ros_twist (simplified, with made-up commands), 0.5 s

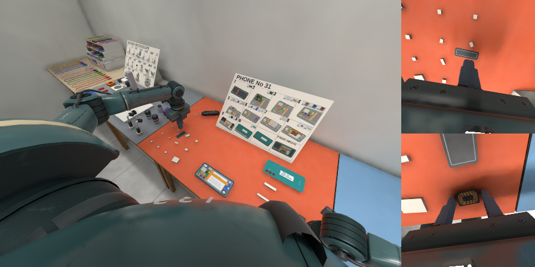R 264 -192 18, 0 0 -100, -12 -99 0, 54. L 503 376 64, 0 0 -100, 96 -29 0, 0. Base. Head 28 47. Camera 99 38 559, 60 32 -73, 47 -88 0

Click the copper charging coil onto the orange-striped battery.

right_twist: {linear: {x: 0.000, y: 0.000, z: 0.000}, angular: {x: 0.00, y: 0.00, z: 0.00}}
right_gripper: {position: 0.045}
left_twist: {linear: {x: 0.000, y: 0.000, z: 0.000}, angular: {x: 0.00, y: 0.00, z: 0.00}}
left_gripper: {position: 0.000}
cmd_vel: {linear: {x: 0.000, y: 0.000}, angular: {z: 0.000}}
head: {pan: 0.00, tilt: 0.00}
